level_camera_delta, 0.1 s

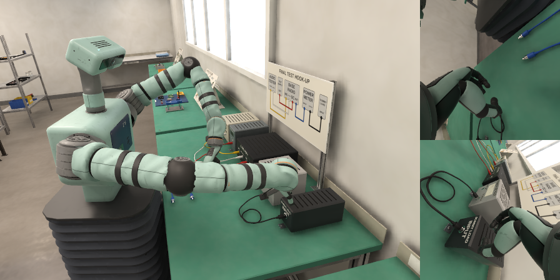R 228 576 744, 36 93 3, 4 -5 100, 16, tips 14 20 91, 14 59 92, 5 37 62. L -18 583 929, 30 94 -15, 62 -8 78, 16, tips 14 -20 90, 14 -59 91, 6 -37 62. Base. Camera 1553, -3 42 91, 100 7 0

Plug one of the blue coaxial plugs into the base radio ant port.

R500500500500500500499t500500500i500501500m500500500 L467506505506519500501t500500501i500500499m500500500 B500500500
